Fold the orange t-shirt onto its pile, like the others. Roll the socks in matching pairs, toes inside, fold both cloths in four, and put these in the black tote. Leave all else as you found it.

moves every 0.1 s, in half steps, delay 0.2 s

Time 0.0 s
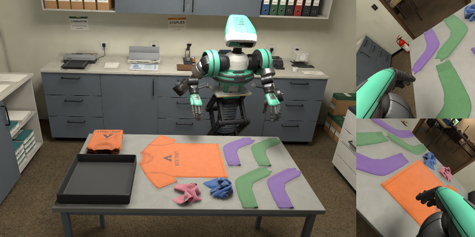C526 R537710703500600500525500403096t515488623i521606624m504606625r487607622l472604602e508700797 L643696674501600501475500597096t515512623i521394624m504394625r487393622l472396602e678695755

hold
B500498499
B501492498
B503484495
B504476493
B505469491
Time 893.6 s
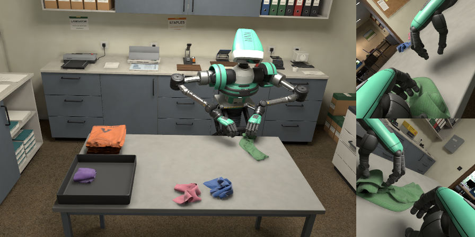C526 R591736685527594478573466441026t515527624i521567625m504567625r487568621l473570610e500675762 L624740696486596476549528583042t515481624i521424625m504424625r487426622l472424609e722689758

L497504495520500487500t500491498i500506499m500504499
L498506497522500486500t500501500i500501500m500501500l500501500
L498504497522500486500t500496500i500503500m500502500r500504500l500505500e473466475
L498504497522500486500t499504501i500500501r500501500l500501500
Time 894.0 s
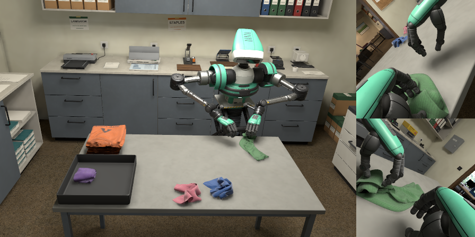C526 R591736685526594478573466441026t515527624i521567625m504567625r487568621l473570610e500675762 L624741696492599486550517585030t515473623i521430625m504428625r487428622l472426609e720686756

L498504497524500485500t500499500i500502500r500504500l500504500
L498504497524500485500t500493499i500504499m500502500r500504500l500504500
L498504497525500487500i500504499m500502500
L498504497523500488500r500503500
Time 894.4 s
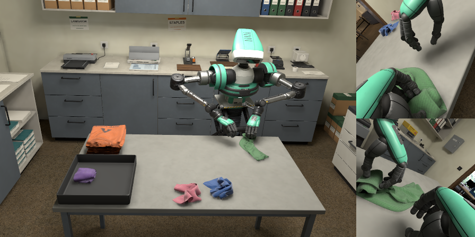C526 R591736685526594478573466441026t515527624i521567625m504567625r487568621l473570610e500675762 L625742696502600503551496586030t515475624i521431625m504429625r488432622l472430609e714680750

L498504497522500486500t500499500i500502500m500502500r500502500l501502500
L499504498520500487500t500499500i500502500m500502500r500502500l501502500
L500504500517500490500t500497500i500503500m500503500r500502500l500502500
L502502503514500492500t501494498i500504499m500503499r500502500l500502500
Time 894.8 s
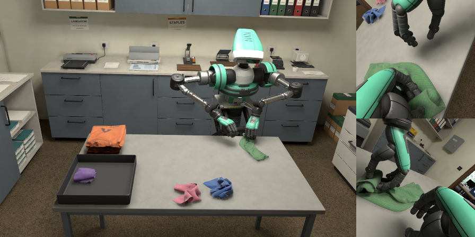C526 R591736685526594478573466441026t515527624i521567625m504567625r487568621l473570610e500675762 L625743696513597522549475583020t515468623i521435625m504432625r488436622l473434609e705678746

L503500505512500493500t501488497i500507499m500504499r500502500l500502500
L502500503512500493500t501487496i499508498m500505499r500502500l500502500
L502500503515500491500t501485495i499509498m500505499r500502500l500502500
L500500504515500491500t501489496m500505499r500503500l500503500
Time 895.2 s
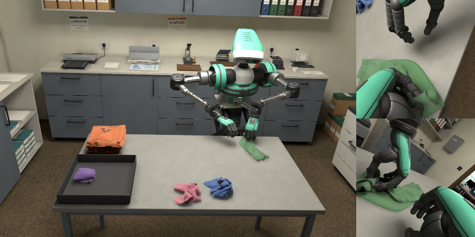C526 R591736685526594478573466441026t515527624i521567625m504567625r487568621l473570610e500675762 L625744697518593531547464580007t516460621i521440624m504436624r488438622l472436609e701678744

L499500503510500494500t501492497i500507498r500503500l500503500
Lt500496499i500505498m500502500r500503500l500503500
Lt500499500i500504499m500501500
Lt500501501i500502500m500500501
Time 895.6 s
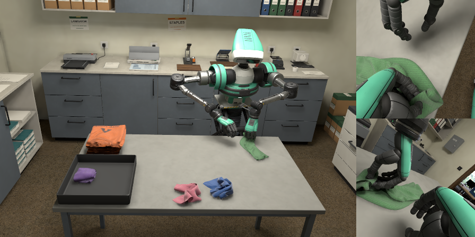C526 R591736685526594478573466441026t515527624i521567625m504567625r487568621l473570610e500675762 L625743698523589539545455577005t516459622i521440624m504439624r488442622l472440609e697678743

Lt500503501r500501500l500501500
Li500501500r500501500
Lt499502501r500502500l500502500
Lt499502501l500501500
hold
Lt500501500
Lt500501500
L498500497498500501500i500500501r500499500
L496500490493500504500t500502500i500498500m500499500r500496500l500497500
L495500489486500508500t500503500i500497500r500494500l500494500
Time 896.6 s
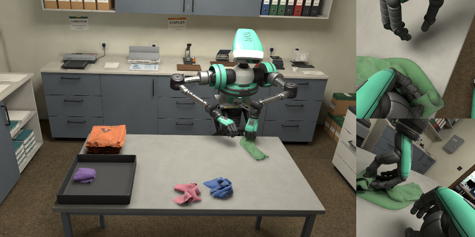C526 R591736685526594478573466441026t515527624i521567625m504567625r487568621l473570610e500675762 L625743698523589538545455577010t515465624i521441625m504439625r488444622l472442609e697678743

L496498493480500513500t500502501i500498500m500500501e529496508
L497498495473500514500t500502500i500498500m500498500r500496500l500495500e538496512
L497498495472500515500t500501500m500499500l500498500
L498498497474500516500t500502500i500498500m500498500r500498500l500498500
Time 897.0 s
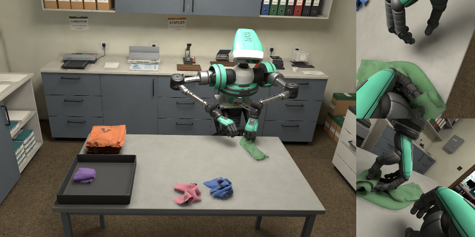C526 R591736685527594478573466441026t515527624i521567625m504567625r487568621l473570610e500675762 L624744695516595527548468582015t515468624i521438625m504439625r488439622l472437609e702677744

L499498498476500515500i500499500
L501498502478500514500t500502500i500498500m500498500r500498500l500498500
L501500502480500513500t500501500i500499500m500499500l500499500
L501500502481500511500t500502500i500498500m500498500r500498500l500498500
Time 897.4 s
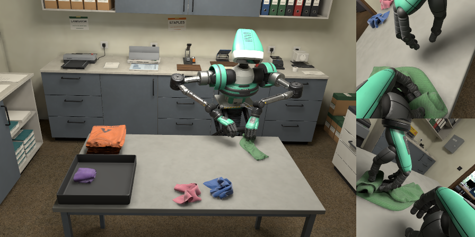C526 R591736685527594478573466441026t515527624i521567625m504567625r487568621l473570610e500675762 L623743694506599508550490586018t515470624i521437625m504437625r488436622l472434609e710679748

L501498502481500511500t500501500i500499500
L499498503481500511500t500502500i500498500m500497500r500498500l500497500
L500500500483500510500m500498500
L500500500488500507500
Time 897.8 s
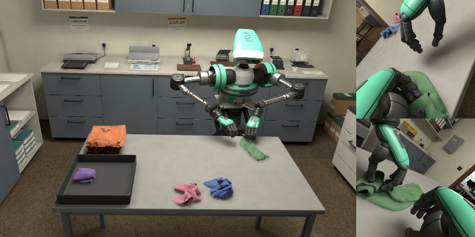C526 R591736685527594478573466441026t515527624i521567625m504567625r487568621l473570610e500675762 L623743694497600494551507586022t515472624i521435625m504435625r487434622l472432609e715683751

L500500500
Lt501501500
hold
hold
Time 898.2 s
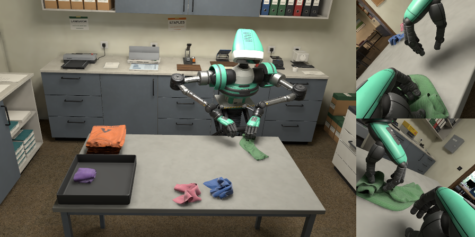C526 R591736685526594478573466441026t515527624i521567625m504567625r487568621l473570610e500675762 L623743693492599487550515585024t514473624i521434625m504433625r487433622l472430609e717685753

L501498502490500506500i500499500r500499500e511506510
L502496503478500514500t500502500i500498500m500499500r500498500l500499500
L504496507474500516500
L504496507473500514500t500503500i500498500m500498500r500498500l500498500
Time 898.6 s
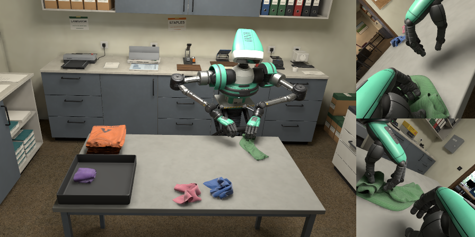C526 R591736685527594478573466441026t515527624i521567625m504567625r487568621l473570610e500675762 L623743693489598482550521584026t515474624i521433625m504433625r487433622l472430609e718685753

L503496505475500513500
L502496503476500515500i500498500m500498500r500498500l500498500
L502496503478500514500
L502498503478500514500t500502500i500498500m500498500r500498500l500498500
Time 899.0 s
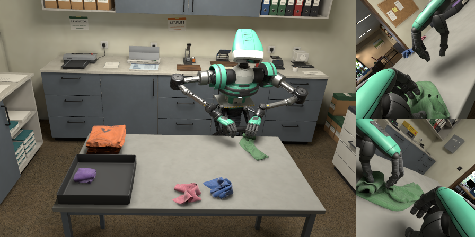C526 R591736685527594478573466441026t515527624i521567625m504567625r487568621l473570610e500675762 L623742694478590462546544577031t515476624i521431625m504431625r487430622l472428609e724696762

L502498503480500513500
L502496503481500511500t500503500i500497500m500497500r500497500l500497500e507534526
L501496502481500511500i500498500
L503498501483500510500t500499500i500501500m501500500r500501500l501500500
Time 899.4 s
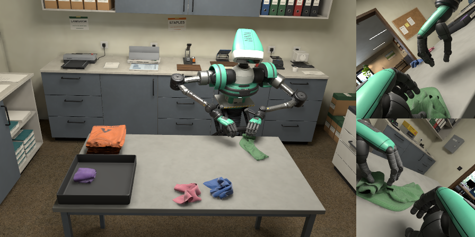C526 R591736685526594478573466441026t515527624i521567625m504567625r487568621l473570610e500675762 L623741694471582451542557571034t515478624i521429625m504429625r487428622l472426609e725703767

L504500502485500509500
L503500505485498509500t500497500m500503500r500503499l500503500
L504502507485498509500t500497500m500501500r500505500l500506500
L504502507483500510500t501491498i500504499m500502499r500505500
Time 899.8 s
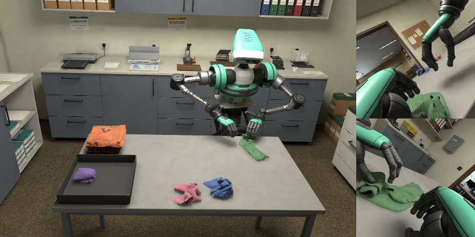C526 R591736685527594478573466441026t515527624i521567625m504567625r487568621l473570610e500675762 L623740694465573441537568563034t515478624i521429625m504428625r487428622l473426609e726710773

L504502507480500510500t500500501i500501500m500501500r500502500l500502500
L504502507478500511500t500494499i500504500m500503500r500503500l500502500e491534536
L506504506480500513500t499502501i500500501m500501501r500501500l500501500
L504504507481500511500t499500500i500501500m500501500r500502500l500502500
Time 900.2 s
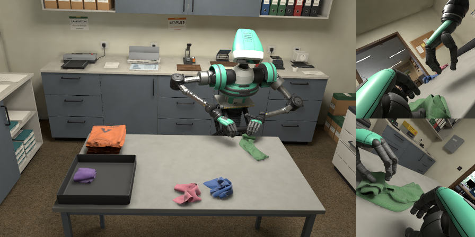C526 R591736685527594478573466441026t515527624i521567625m504567625r487568621l473570610e500675762 L624740695460560431531580552027t515473624i521431625m504431625r487433622l473431609e725719782

L503502505t500494499i500503500m500502500r500502500l500503500
L501498502502500499500t500499500i500502500r500501500l500501500
L500496500510500494500t500498500m500501500r500503500l500503500
L498496501512500493500t501491498i500505499m500503499r500503500l500503500
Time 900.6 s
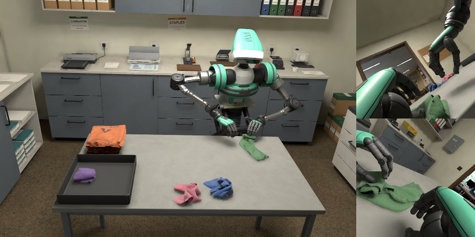C526 R591736685526594478573466441026t515527624i521567625m504567625r487568621l473570610e500675762 L625740696457553427527585545022t515470624i521434625m504433625r487435622l472434609e724723786

L498496501512500493500t500501500i500501500m500501500r500501500l500501500
L500498500514500492500t500495499i500504499m500502500r500502500l500502500
L500498500514500492500t499503502i500500501r500499500l500499500
L500498500515500491500t500501500i500501500m499500500r500502500l500502500
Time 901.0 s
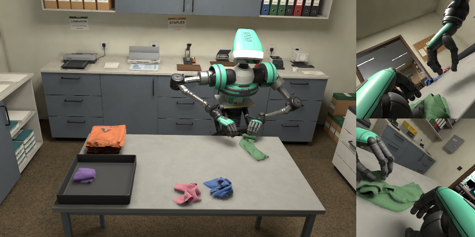C526 R591736685526594478573466441026t515527624i521567625m504567625r487568621l473570610e500675762 L625740697460562433532578554016t515467623i521437625m504435625r487438622l472436609e726719783

L500496500517500490500t501492498i500505499m500503499r500503500l500503500
L500496500517500490500t500500501i500502500m500504500r500501500l500501500
L500498500517500490500t500498500i500501500m500501500r500502500l500502500
L497498499519502489500t499504502i500499501m500500501r500500499l500499500
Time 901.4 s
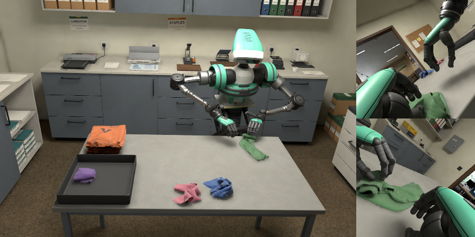C526 R591736685526594478573466441026t515527624i521567625m504567625r487568621l473570610e500675762 L625740697465573441537569563009t516463623i521440625m504438625r487440622l472438609e727712777

L497496499520502487500t500499500r500503500l500502500
L499496498522500486500t500495498i500503499m500502499r500503500l500503500
L497498499523500488500t500499500i500501500m500501500r500500501l500501500
L497498499525500487500t500497499i500502499r500502500l500502500
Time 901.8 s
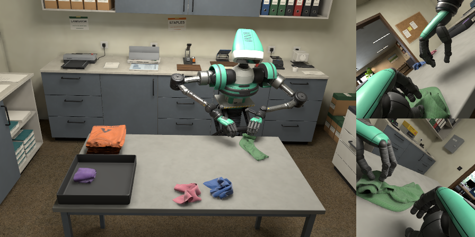C526 R591736685526594478573466441026t515527624i521567625m504567625r487568621l473570610e500675762 L625740697471582450542557570011t515465624i521439625m504438625r487441622l472439609e728706771

L499498498524500485500t500503501i500500501m500501500r500498500l500498500
L499496498526500484500t500499500i500501500r500502500l500502500
L498498497527500483500t501493498i500504499m500502499
L496498498528500485500t501486495i500507497m500504498r500503500l500503500
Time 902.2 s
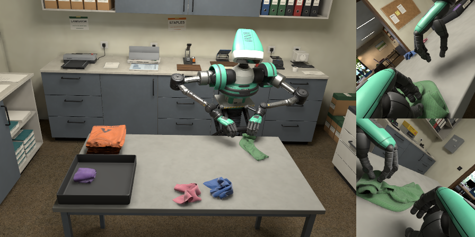C526 R591736685526594478573466441026t515527624i521567625m504567625r487568621l473570610e500675762 L625740697482593468547537580008t515463624i521441625m504439625r487442622l472440609e725694762

L498498497528500485500t501490496i500505498m500503499
L498498497527500483500t500496499
L498498497527500483500t500499500i500502500m500500501
L498498497527500483500t500500501i500501500m500499501
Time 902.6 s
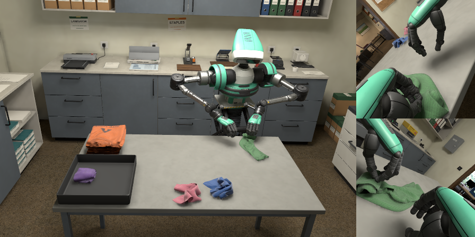C526 R591736685526594478573466441026t515527624i521567625m504567625r487568621l473570610e500675762 L625740697493599488550514585000t516455621i521445624m504443624r487445622l472443609e720685755

L498498497528500485500t500501501r500501500l500501500
L496500498528500485500t500510503i500496501m500498501r500495500l500495500e461474475
L496502498526500484500t500510502
L498504497526500484500i500496501m500498501r500494500l501494500
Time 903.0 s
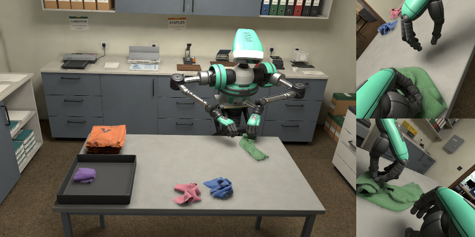C526 R591736685526594478573466441026t515527624i521567625m504567625r487568621l473570610e500675762 L625740697503600506551493586000t515457623i521445624m504442625r487445622l472443609e714681750

L499506498524500485500t500504500i500497500
L499506498520500487500t500503500m500498500r500498500l500498500
L499506498519500489500i500498500
L499504498519500489500t500503500i500497500m500498500r500498500l500498500
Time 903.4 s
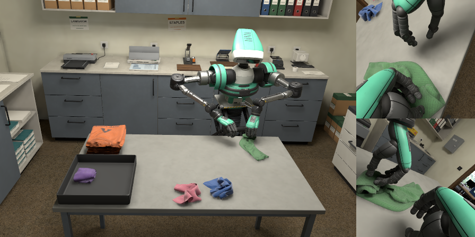C526 R591736685526594478573466441026t515527624i521567625m504567625r487568621l473570610e500675762 L625741697515596524549472583012t515466624i521440625m504440626r487439622l473437609e706678746

L500506500517500490500m500498500l500498500
L500506500515500491500t500503500i500497500m500497500r500497500l500497500
L500506500514500492500
L500506500512500493500
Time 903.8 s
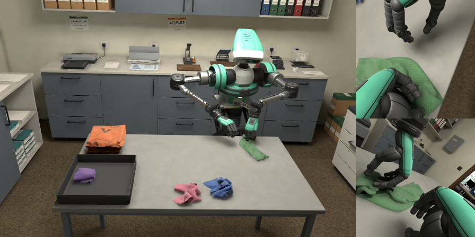C526 R591736685526594478573466441026t515527624i521567625m504567625r487568621l473570610e500675762 L625742697522590537546457578017t515469624i521437625m504437625r487437622l472435609e698678743

L500504500507500496500m500499500
hold
hold
hold
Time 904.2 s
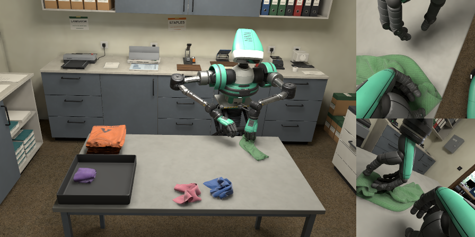C526 R591736685526594478573466441026t515527624i521567625m504567625r487568621l473570610e500675762 L625743697526586543544450575020t515471624i521436625m504436625r487435622l472433609e693678742

L505500509498500501500m500498500
L510500517497500502500i500499501m500498501r500499500l500499500
L514500522495500503500t500501500m500498501
L514500522i500498501m500498501
L514500522497500502500
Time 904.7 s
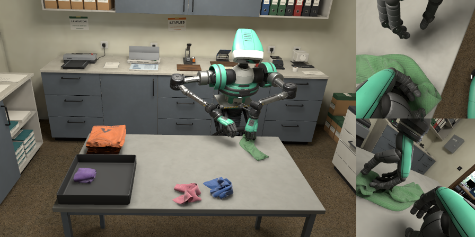C526 R591736685527594478573466441026t515527624i521567625m504567625r487568621l473570610e500675762 L626743699525587542544451575021t515471624i521435625m504435625r487435622l472433609e696678743

L511500522497500502500t500501500i500498500m500498500r500499500l500499500
L511502522497500502500e527492509
L514502522497500502500i500499499
L514500522497500502500
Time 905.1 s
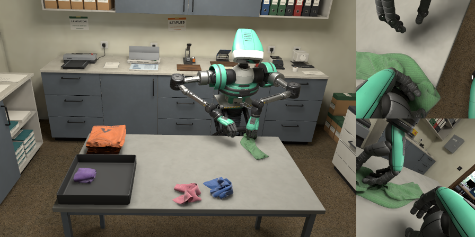C526 R591736685527594478573466441026t515527624i521567625m504567625r487568621l473570610e500675762 L629743703524589539545455577023t515472624i521434626m504433626r487434622l472432609e702678745

L513500520497500502500t500501500i500498499r500499500l500499500
L513500520498500504500m500499500
L511500522496500505500t500502500i500498500m500498500r500498500l500498500
L509502515488498507500m500498500
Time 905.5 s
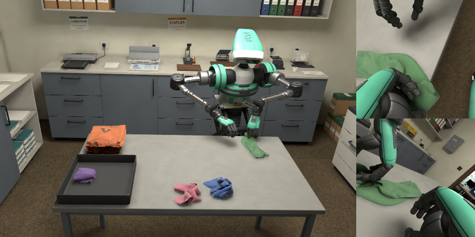C526 R591736685527594478573466441026t515527624i521567625m504567625r487568621l473570610e500675762 L631743708522591536546458578024t515472624i521433625m504433625r487433622l472431609e708677747

L507502512478500511500t500503500i500498500m500496500r500498500l500498500
L506502510476500515500
L506504510476500515500t500503500i500497500m500495500r500497500l500497500
L505504509478500514500i500498501m501496501
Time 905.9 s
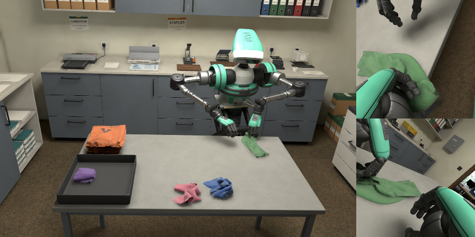C526 R591736685527594478573466441026t515527624i521567625m504567625r487568621l473570610e500675762 L633744711517595527548468582029t515475624i521431625m504431625r487431622l472429609e715677751

L504504507480500513500t501503500i500497501m501495501r500496500l500496500
L504504507481500511500
L505504509481500511500t500503500i500497500m500495500r500497500l500497500
L505504509483500510500t500503500i500496500l500498500
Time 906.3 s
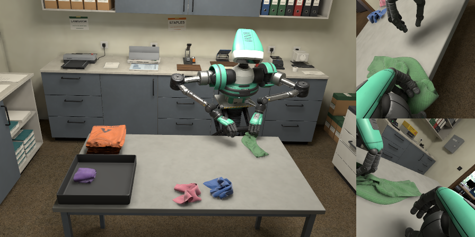C526 R591736685527594478573466441026t515527624i521567625m504567625r487568621l473570610e500675762 L634744712507599511550488586035t515477624i521428625m505427625r487428622l472426609e723680756

L504506507485500509500t500503500i500496500m499496500r500498500l500498500e520510521
L503506505486500508500t500504500i500496500m499496500r500497500l500497500
L503504505486500508500i500498500
L503506505483500510500
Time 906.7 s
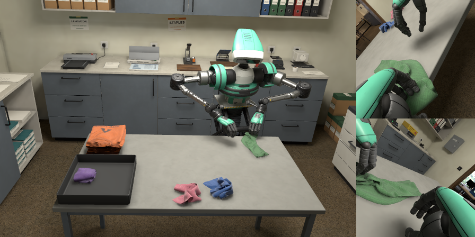C526 R591736685527594478573466441026t515527624i521567625m504567625r487568621l473570610e500675762 L635746713499600498551503586043t515481624i521424626m504423625r487425622l472423609e728683761

L503508505478500514500m500499501
L502510503475500513500i500501500m500500501
L502510503475500513500m500501501
L501508502476500515500m500501500
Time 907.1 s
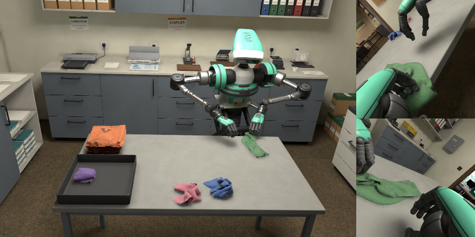C526 R591736685527594478573466441026t515527624i521567625m504567625r487568621l473570610e500675762 L635747714491598484550518585048t515484624i521422626m504420625r487422622l472421609e732688767

L501508502476500515500i500499500r500499500l500499500
L501510502476498515500
L503510501476498515500t500501500i500498500m500499500l500498500e507536538
L503510501478500514500r500499500e504534537
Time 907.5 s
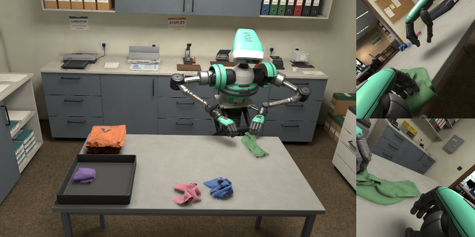C526 R591736685527594478573466441026t515527624i521567625m504567625r487568621l473570610e500675762 L635748714480591465547541579047t515484624i521423626m504421626r487422622l472420609e736699778

L503510501480500513500t500499500i500501500m500501500r500502500l500502500e502536538
L500508500481500511500t500494500i500504500m500502500r500506500l500507500e498534532
L498504497482500509500t500498500i500502500m500503500r500502500l500501500
L499502494484500508500t500496500i500502500r500505500l500504500
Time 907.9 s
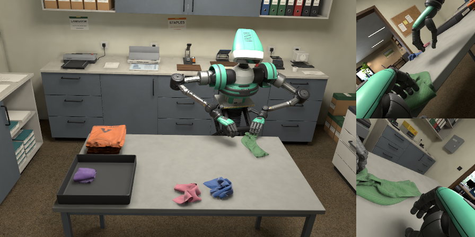C526 R591736685526594478573466441026t515527624i521567625m504567625r487568621l473570610e500675762 L635750713472583453542555572048t515484624i521422626m504421626r487421622l472419609e737704784

L500502496485500509500t501490499i500506499m500504499r500504500l500504500
L498504497485500509500t500501500i500501500m500501500r500502500l501503500
L498504497483498510500t500494499i500504499m500503499r500504500l501504500
L498502497481498511500t500502500i500501500m500502500r500500499l501500500
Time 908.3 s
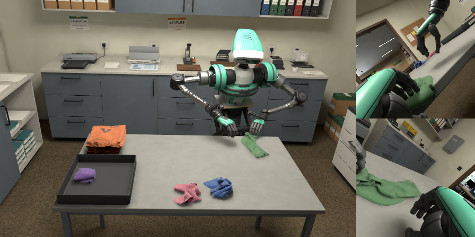C526 R591736685527594478573466441026t515527624i521567625m504567625r487568621l473570610e500675762 L634750712466575443538566564038t515478624i521426625m504424625r487427622l472425609e736710789

L498504497480500513500t500498500m500501500r500503500l500502500
L500504496477500512500t501490498i500506499m500503499r500502500l500502500
L498504497478500511500t500500501i500502500m500503500r500501500l500501500
L497502499486500508500t500494499i500503500r500502500l500502500
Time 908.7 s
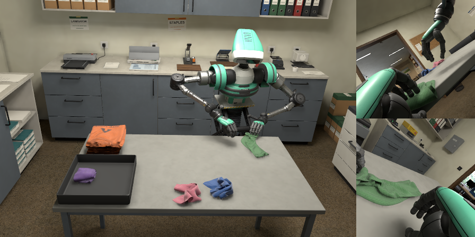C526 R591736685526594478573466441026t515527624i521567625m504567625r487568621l473570610e500675762 L634751711461563433532577555034t515476624i521428625m504427625r487429621l473427609e733716793

Lt499505501i500499501m500500501r500499500l500499500
L500500500m500501501
hold
Lm500501500
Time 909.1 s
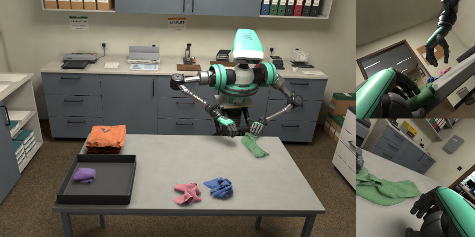C526 R591736685526594478573466441026t515527624i521567625m504567625r487568621l473570610e500675762 L633751711457554427527584546028t515473624i521431625m504429625r487431622l473429609e731719795

hold
Lt500498501i500503500m500503500r500503500l500502500
L500496500503500498500t501497500i500502500m500502500r500506500l500506500
L500494500507500496500t501490498i500506499m500504499r500506500l500506500
L500492500507500496500t500497500i500504500m500504500r500503500l500503500
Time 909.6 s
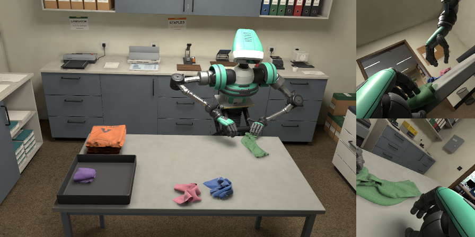C526 R591736685526594478573466441026t515527624i521567625m504567625r487568621l473570610e500675762 L633751711458554427527584547029t515475625i521432626m504431626r487431622l473429609e731719795

L500492500509500495500t500494498i500504499m500502499r500503500l500503500
L500492500510500494500t501485495i499509497m500505498r500503500l500503500
L500492500510500494500t503473489i499514495m500508497r500504500l500504500
L500494500507500496500t503477491i499513496
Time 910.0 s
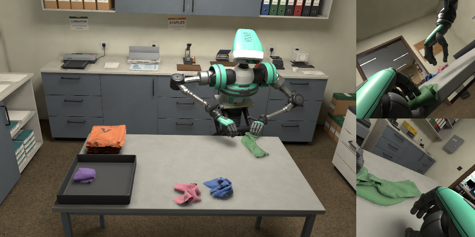C526 R591736685526594478573466441026t515527624i521567625m504567625r487568621l473570610e500675762 L633750711460560431530580552017t515468623i521436625m504434625r487436622l473435609e733717794

L500498500t502483493
Lm500506498r500502500l500501500
Lt502486494r500502500l500502500
Lm501506499r500503500
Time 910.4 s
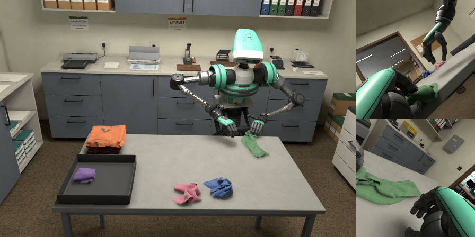C526 R591736685526594478573466441026t515527624i521567625m504567625r487568621l473570610e500675762 L633749711461564433532577555004t516458621i520439624m504438624r487441622l473439609e733716794

Lt502485494i500513496m501506499l500502500
Lt502483492i500514495m501507498
Lt502481491i500515495m500508497r500502499l500502500
Lt502480491i500516495
hold
Lm500508497l500501500
Lt502479490i498517494m500509497r501502500l500501500
hold
Lt502478490m501509497r500502500l500501500
Lr500502500l500501500
L500500500i500518493r500502500l500501500
L499494498507500496500t503477489m500510496r500503500l500501500
L497486495512500493500l500501500
